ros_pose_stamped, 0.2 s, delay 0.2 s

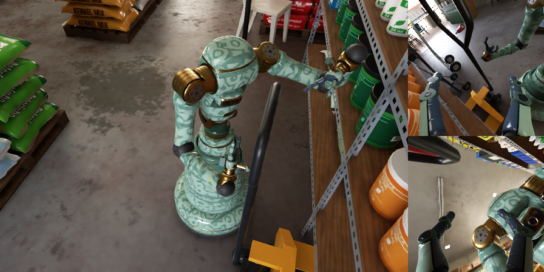R 289 -129 940, -28 40 87, -45 75 -49, 56, tips 0 -33 97, 0 33 97. L 352 122 1079, 6 -89 -45, -89 16 -43, 83, tips 0 50 96, 0 -49 97. Camera 760 -556 1645, -57 37 -73, 54 84 0
right_pose: {position: {x: 0.2891, y: -0.1287, z: 0.9399}, orientation: {x: -0.236, y: -0.086, z: 0.263, w: 0.931}}
right_gripper: {position: 0.0557}
right_thumb: {thumb_x: 0.0000, thumb_y: -0.0333, thumb_z: 0.0967}
right_index: {index_x: 0.0000, index_y: 0.0333, index_z: 0.0968}
left_pose: {position: {x: 0.3523, y: 0.1219, z: 1.0788}, orientation: {x: 0.458, y: -0.717, z: 0.459, w: 0.254}}
left_gripper: {position: 0.0832}
left_thumb: {thumb_x: 0.0000, thumb_y: 0.0497, thumb_z: 0.0964}
left_index: {index_x: 0.0000, index_y: -0.0494, index_z: 0.0967}

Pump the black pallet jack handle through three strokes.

right_pose: {position: {x: 0.3176, y: -0.1089, z: 0.9263}, orientation: {x: 0.000, y: -0.096, z: 0.415, w: 0.905}}
right_gripper: {position: 0.0555}
right_thumb: {thumb_x: 0.0000, thumb_y: -0.0332, thumb_z: 0.0967}
right_index: {index_x: 0.0000, index_y: 0.0335, index_z: 0.0968}
left_pose: {position: {x: 0.3523, y: 0.1223, z: 1.0787}, orientation: {x: 0.458, y: -0.718, z: 0.460, w: 0.253}}
